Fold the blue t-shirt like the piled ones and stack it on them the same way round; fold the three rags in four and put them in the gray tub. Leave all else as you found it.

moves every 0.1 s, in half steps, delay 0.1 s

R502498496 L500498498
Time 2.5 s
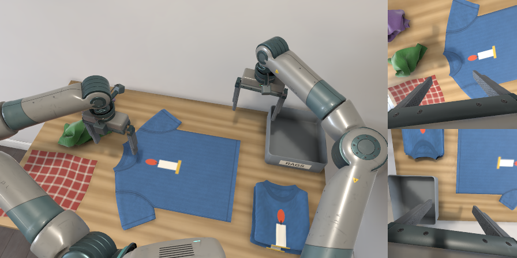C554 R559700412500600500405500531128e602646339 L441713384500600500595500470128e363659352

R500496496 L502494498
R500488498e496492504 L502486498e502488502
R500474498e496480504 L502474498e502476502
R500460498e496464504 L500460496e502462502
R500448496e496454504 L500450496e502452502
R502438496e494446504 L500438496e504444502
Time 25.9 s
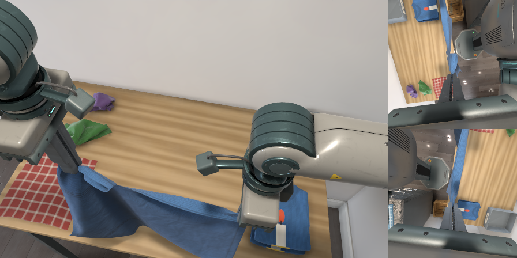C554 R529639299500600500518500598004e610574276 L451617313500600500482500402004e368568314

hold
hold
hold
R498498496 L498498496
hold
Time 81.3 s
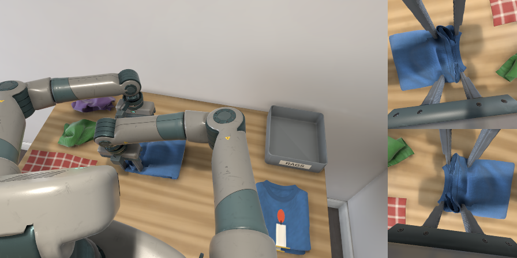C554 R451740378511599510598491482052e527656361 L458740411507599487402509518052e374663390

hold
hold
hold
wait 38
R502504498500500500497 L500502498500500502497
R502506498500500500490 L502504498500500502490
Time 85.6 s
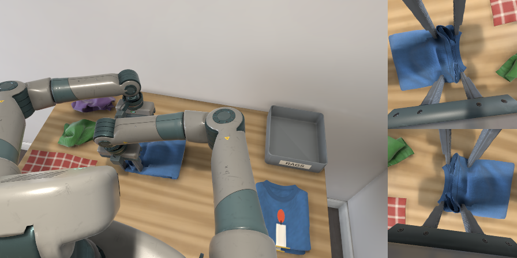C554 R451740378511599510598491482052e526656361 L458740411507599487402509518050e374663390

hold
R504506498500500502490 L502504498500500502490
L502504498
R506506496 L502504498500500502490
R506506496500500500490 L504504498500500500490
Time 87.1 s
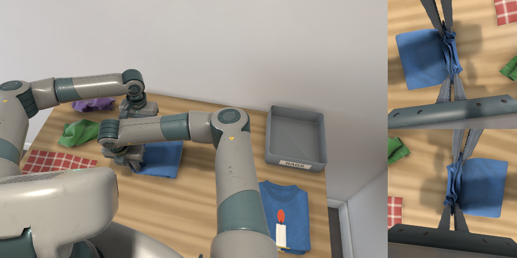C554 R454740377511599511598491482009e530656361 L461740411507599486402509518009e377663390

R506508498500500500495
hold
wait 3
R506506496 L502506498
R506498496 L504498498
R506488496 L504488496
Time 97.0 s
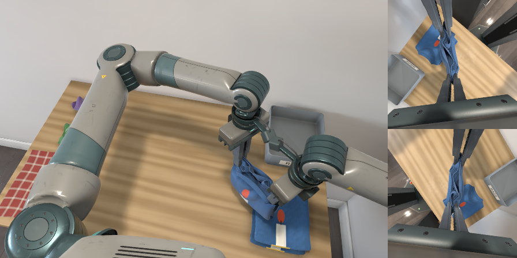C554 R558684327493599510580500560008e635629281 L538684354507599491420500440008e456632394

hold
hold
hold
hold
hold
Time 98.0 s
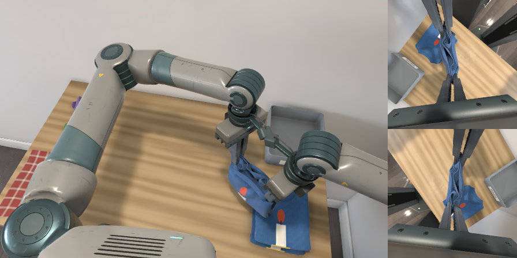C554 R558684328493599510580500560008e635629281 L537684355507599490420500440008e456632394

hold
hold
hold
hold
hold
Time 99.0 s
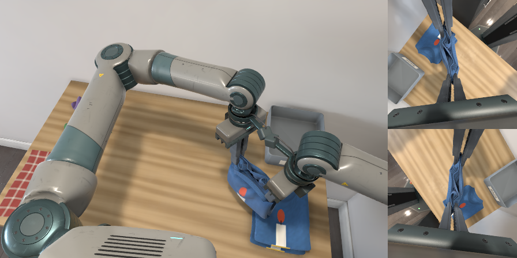C554 R558684328493599510580500560008e635629281 L537684355507599490420500440008e456632394

hold
hold
hold
hold
hold
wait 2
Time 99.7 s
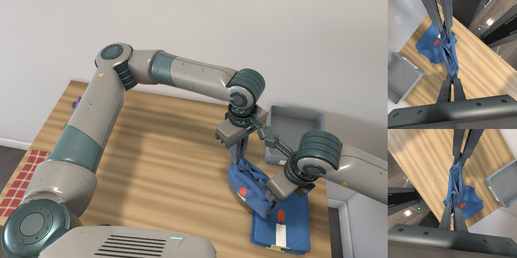C554 R558684328493599510580500560008e635629281 L537684355507599490420500440008e456632394

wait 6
R521498483500488500500 L509498472500488500500
R543496468500476500500 L520496447500476500500
R562496455500466500500 L529496425500468500500
R566496451500464500500 L532496419500464500500
R562498453500464500500 L532496421500464500500
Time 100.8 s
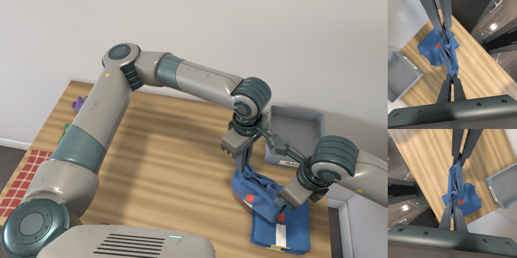C554 R565684323492599509571500570008e639630273 L541684347508599491429500430008e461632393

R558498457500464500500 L529496425500464500500
R554496460500462500500 L527498429500464500500
R552498460498462500500 L527498429500464500500
R550498460498466500500 L527500427500466500500
R548500460498470498500 L529500425500468498500
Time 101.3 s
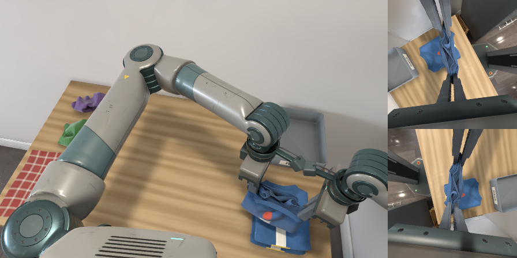C554 R577684315489599506550500586008e645633256 L548683332510599494449500414008e474629389

R548500460500472498500e513502433 L531502423500470498500
R546502460500472498500 L531502423500472498500
R544504464500472500500 L529504427500474500500
R537506468500472500500 L527506433500474500500
R529508473500472500500 L520508449498474500500
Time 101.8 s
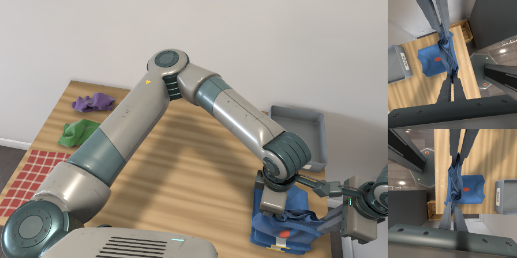C554 R588684307488599504532500595008e648634242 L555684316511599497468500405008e490627382

R521510481500474498500 L514510465498474500500
R510514490498482498500 L507512480498482500500
R502516498496490500500 L500518492498490500500
R500522504 L500522502496496500500
R500526508496498500500 L500528508
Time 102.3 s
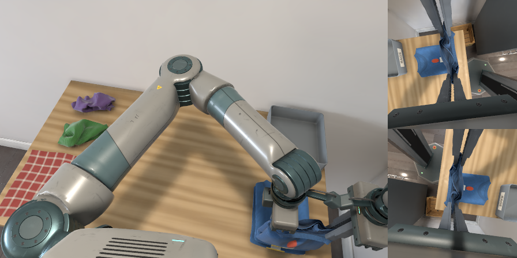C554 R592687305488599501518501598008e649636237 L558687311511599497481499402008e497627378

R499530512 L499530512496500500500
R499530514496500500500 L499530514496500500500
R501526520494500502500 L501526520492500502500
R503524526490500504500 L503524526490500502500
R504522534488500503500 L504522536486500501500
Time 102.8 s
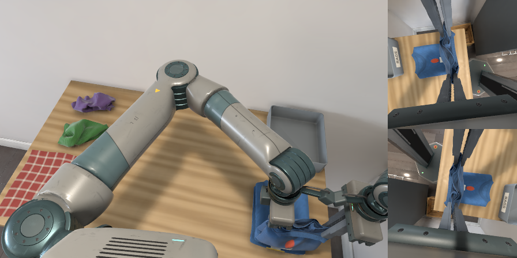C554 R592694308487599498518505598008e649639240 L559693314511599493482495402008e494633380

R506520542486500501500 L506522544486500501500
R508520550486500501500 L506520552486498503500
R507520556486500501500e485506573 L508520554486498503500
R510522554486500501500 L510520554486500503500
R510522552486500501500 L508522552486500501500
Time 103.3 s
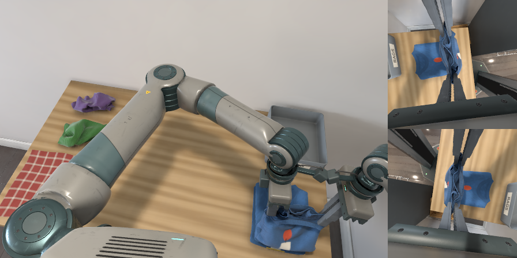C554 R594699317485598487518516597008e646642252 L561698324509598483482485403008e487640384

R508524548486498501500 L508526550484500501500
R506528546484498503500 L506530546484500503500
R506532544484500503500 L506534544484500503500
R506536542484500503500 L506536542484500503500e482534503
R506538540484500501500 L506538540482498503500e480534503
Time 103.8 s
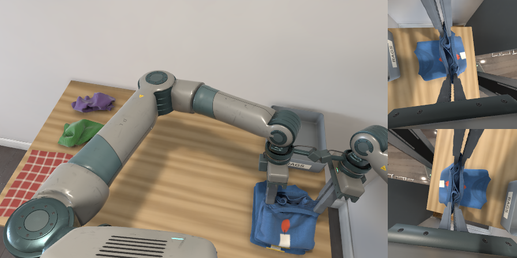C554 R596705328483595476517527595007e642645265 L562705334507596471482473405007e480648386

R504538538484500501500e471510565 L504538538482498503500
R504538534482500501500e471496563 L504540534482500503500
R505538530482500503500e469496565 L503538532484500503500
R505536528484500503500 L503536528486500503500
R503534524486500503500e470506555 L503534524486500501500
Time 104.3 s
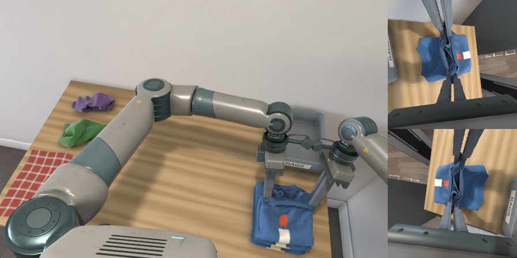C554 R597713336481591463517540590007e636646278 L564713342504591459483460410007e477655386

R503532520488500501500e472500549 L503532520488500501500
R503530520488500501500e470500549 L501532518488500501500
R501530518488498501500 L501530518488500501500
R501530516488498501500 L501532516488500503500
R499530512488500501500 L501530514488500503500
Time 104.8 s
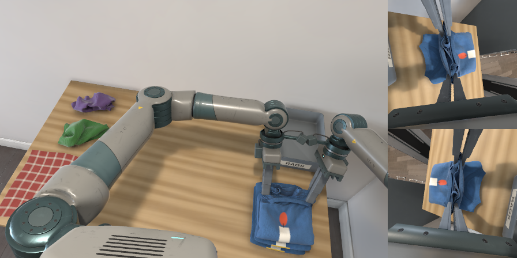C554 R598720340479587455516549586007e630646287 L565720346503587451484452414007e477661385

R500528510488500501500e466516545 L500528510488500501500
R500520504e474510535 L498520506
Re485502521
L498502500498500500500
R498498498500500500500 L498498498
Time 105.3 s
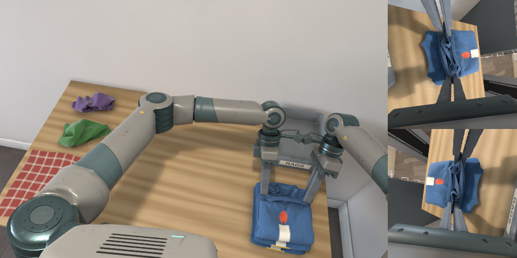C554 R598725342478583449515554583007e625649294 L565725348502583445484446417007e478666383

hold
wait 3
L496498500
hold
hold
L498500500
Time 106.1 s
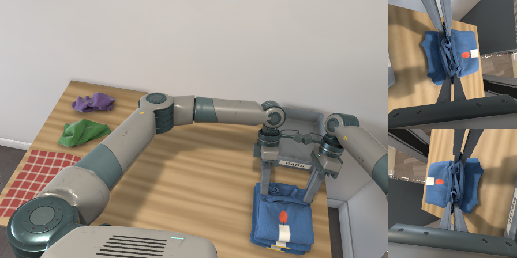C554 R598725342478583449515554583007e625649294 L565725348502583445484446418007e478666383

hold
hold
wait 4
R498504502496500500500 L498504502496500502500
R500508504492500502500e475504531 L498508504492500502500
R500512506488500501500e466502539 L498510506490500504500
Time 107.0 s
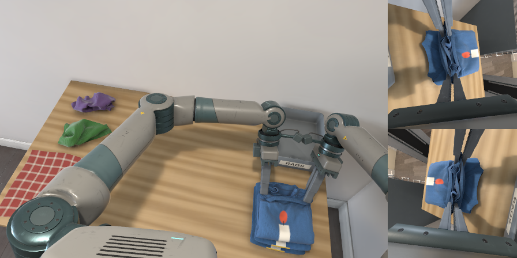C554 R598725342478583449515555582007e625649294 L565725348502583444485445418007e478666383

R500508506488500501510e466498537 L500508506490500502509
R500504506494500500509 L500502504
R500498504500500500514 L500498504500500500522
R500494504504500498500 L500494504504500500500
R500492506508500498506 L500492506508500498500
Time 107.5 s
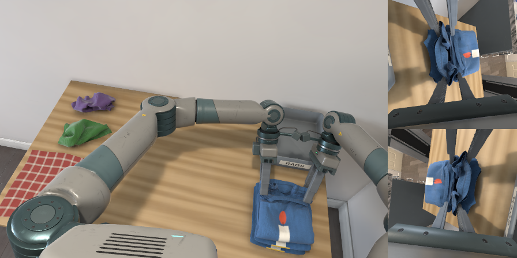C554 R599727344477580444515559579032e621649299 L565727350501580440485441421032e479668382

R501492512512500497500 L501492514512500497500
R503492520516500497500 L503492522516500497500
R505492530520500495500 L505492530520500495500
R506490536522500495500 L504492536522500495503
R506490542522500495500 L506492542522500495500
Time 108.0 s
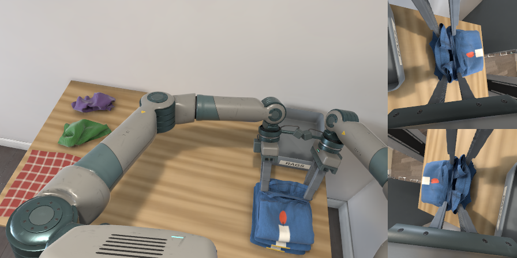C554 R599726348479585453516551585033e623646297 L566726354503586448484449415032e479665383

R508490546522500495503 L508490546522500495500
R508490546522500495500 L508490546522500495500
R508486546522500495500 L508486546522500495503
R506480540524500495500 L506480542522500495500
R504474538524500495500 L506474538524500495500e502462508
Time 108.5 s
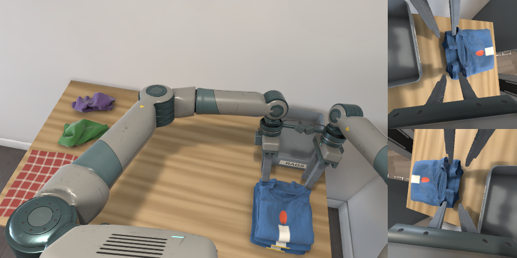C554 R601724357481592467517536592036e624644297 L568724364506593463483464408038e479659384

R506466534524500495500 L504466534524500495500
R505458532524500495504 L505458532524500495500
R505450532524500495500 L505452532524500495500
R505448530522500495500 L505450530522500495503
R503462520516500497500 L503460520516500497500
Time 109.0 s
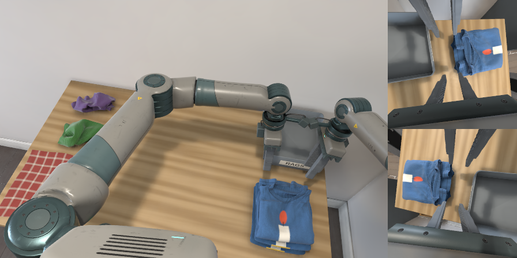C554 R603716365485597484518519597040e627639293 L569716371508597479482481404038e478651386

hold
hold
L498498500
hold
hold
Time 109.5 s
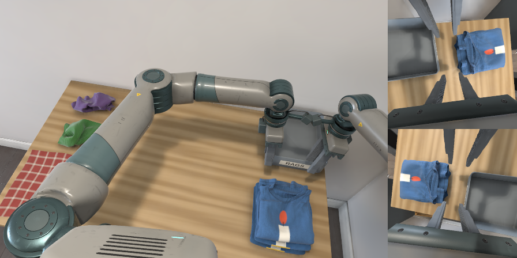C554 R603713367486598489518514597040e629636291 L569713373509598484482486403041e478647387

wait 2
R493498472498500500500 L491498468498500500500
R488498447 L485500437
R485498431496500502500e528494457 L480502417496500500500e498508500
R485496431 L480504417
R487498439496500502500 L483506429496500502500
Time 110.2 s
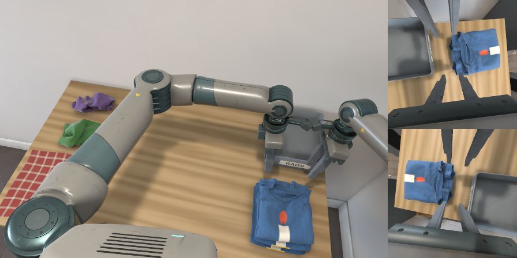C554 R602713361486598488518515597040e632636286 L568713366509598483482485403041e477648387

R490502450 L485512443496500502500
R492512464496500500500 L490520458
R493520472 L491528468
R493532480 L493536476498500500500
R493538484 L493540482
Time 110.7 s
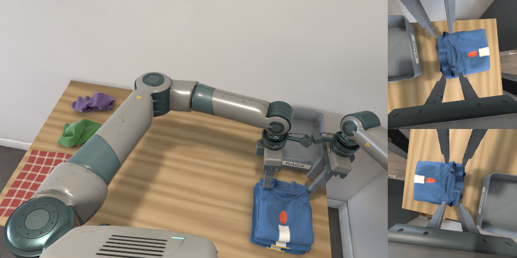C554 R601714351485598486518517597040e636635280 L566716354509598481482483403041e477651387

R495538488 L495538488
R496534492 L496534492
R498530494 L496528496
R498526496 L498524498
R496518498 L498516498
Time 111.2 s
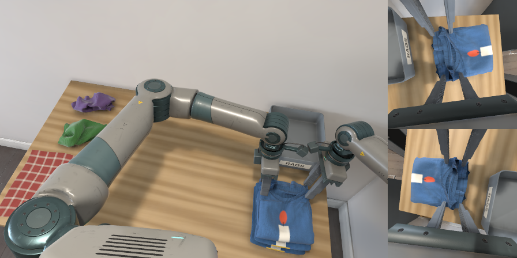C554 R600722349485598485518517597040e636640279 L565724352509598481482483403041e477656386

L498508498500500500497
hold
R498498500
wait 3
L498498500500500500503
hold
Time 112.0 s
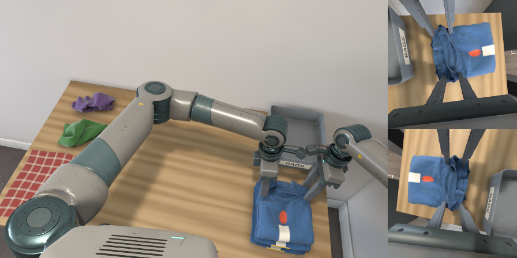C554 R600725349485598485518517597040e636641279 L565727351508598481482483403038e477657385

hold
L496498498500500500497
hold
hold
hold
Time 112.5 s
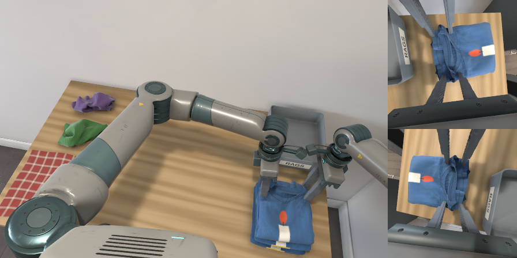C554 R600725349485598485518517597040e636641279 L565727351508598481482482403038e477657385

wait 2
L498498500500500498503
R498498498500500500495 L498498500500500498497
R498502498 L498502500
R498506498 L498504500
R498506500500500500493 L498504500500500500494
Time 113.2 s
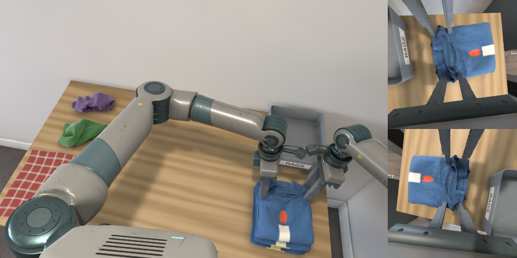C554 R600725348485598485518517597035e636641279 L565727351509598481482482403035e477657386

hold
hold
hold
R496496498500500500493 L498498498500500500492
hold
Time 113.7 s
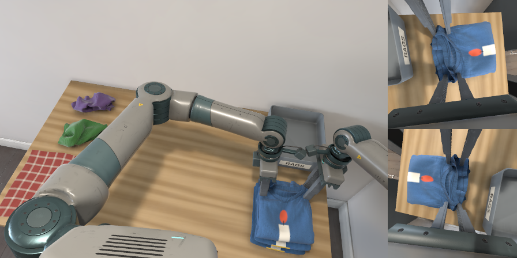C554 R600726349485598485518517597021e636642279 L565727352509598481482482403021e477658385

L498498500
R498498500
R498498500500500500492 L498498500500500500493
hold
R498498500 L498498500
hold
R498498500500500500495 L498498500502500500494
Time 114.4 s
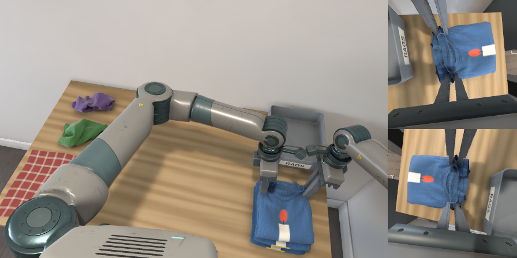C554 R600726349484598485518517597014e636642279 L565727352509598480482482403014e477658385

hold
R498498500500500500495 L498498502500500500495
hold
hold
L498500502
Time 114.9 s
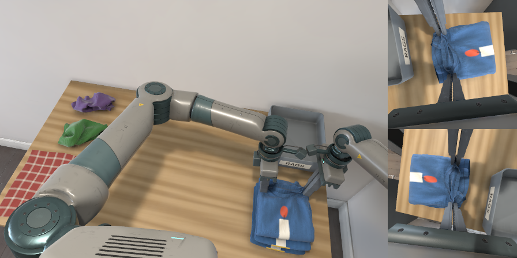C554 R600726349484598485518517597005e636642279 L565727352508598481482482403004e477658385

R498498500
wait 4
R496498500
hold
hold
hold
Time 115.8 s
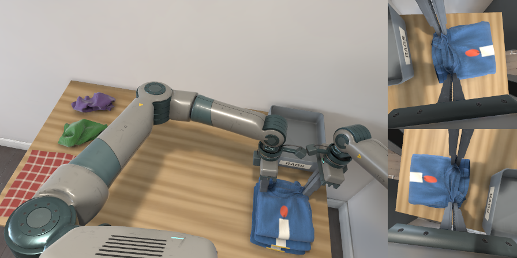C554 R600726349484598485518518597005e636642279 L565727352508598480482482403004e477658385

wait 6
R498494502490500502500 L498492504492500502500
R500490506482500503500 L500486508482500503500
R500488510474500505500 L501484512474500505500
R498488510472500505500 L501486516472500505500
R498490510472500505500 L499490514472500505500
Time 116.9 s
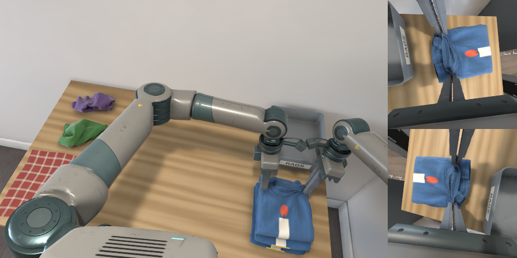C554 R600725350482595475517528595004e633642284 L566726354507595471483472406004e477659385

R498492508472500505500 L501492512472500505500
R500494508474500505500 L501494512474500505500
R500498510474498505500 L501496514474500505500
R502500510474498505500 L501498516474500505500
R500502510474500505500 L499502516474500505500
